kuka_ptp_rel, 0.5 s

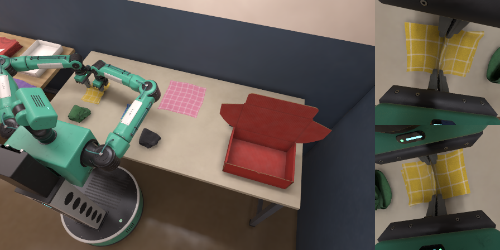R joints 100 12 -96 91 103 -71 -12, 558 97 864, -1 26 -96, 100 -1 -1, 3. L joints 108 43 -106 106 102 -83 -30, 560 195 862, -1 0 -100, -100 2 1, 3. Torso joints 462. Base. Camera -249 -738 2019, 52 15 -84, 30 -95 1

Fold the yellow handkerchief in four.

R: PTP_REL {A1 2.79, A2 -0.04, A3 2.63, A4 -0.64, A5 2.61, A6 -4.33, A7 -0.44}
R: GRIP(3.0)
L: PTP_REL {A1 2.59, A2 0.02, A3 2.85, A4 -0.97, A5 3.58, A6 -3.74, A7 -0.04}
L: GRIP(4.2)
